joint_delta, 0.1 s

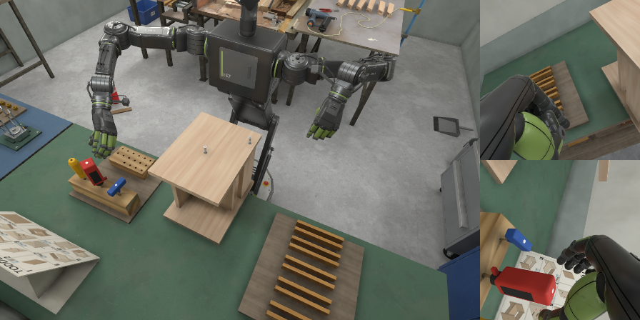R joints 100 62 -104 96 85 -28 -49, 616 -293 1060, 68 -23 -69, 32 95 -1, 67, tips 15 6 124, 20 88 125, 4 88 125, -12 89 122, -27 88 110. L joints 77 113 -50 133 105 -68 35, 307 363 1157, 3 -22 -97, -100 -7 -1, 0, tips 21 -44 80, 18 -48 125, 7 -44 74, -10 -40 67, -22 -39 59. Torso joints 456. Base. Camera 995 379 1778, -60 -22 -77, -41 91 6

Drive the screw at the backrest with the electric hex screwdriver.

R497486495496450497562501t500500500i500501500m500500500r500500500l499503499 L500499500500500500500500t500499501i499499500m500500500r500500500l500500500 B500500500
